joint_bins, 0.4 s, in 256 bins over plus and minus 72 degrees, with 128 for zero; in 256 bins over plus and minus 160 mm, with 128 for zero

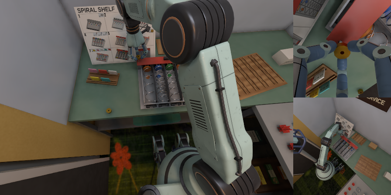R joints -23 36 66 -8 74 -164, 532 208 109, -7 -9 -99, -99 -15 8, 22, tips 0 -19 146, 16 9 145, -17 10 146. Torso joints 174. Base. Camera 40 205 602, 42 -4 -90, -9 -100 0

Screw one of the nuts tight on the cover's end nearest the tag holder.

128 129 129 128 126 128 13 128 127 128 129 128 129 127 129 129 128 128 128 128
